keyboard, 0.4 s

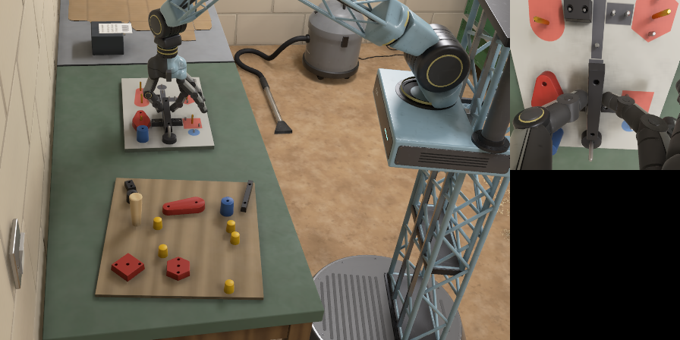R -175 1109 1736, -1 100 0, 98 0 18, 16, tips 0 -21 176, 30 111 167, 0 19 178, -30 110 168. Base. Camera 2031, 5 61 79, 100 -9 0

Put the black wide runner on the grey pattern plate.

> a1 f7 w1 k6 l2 x15
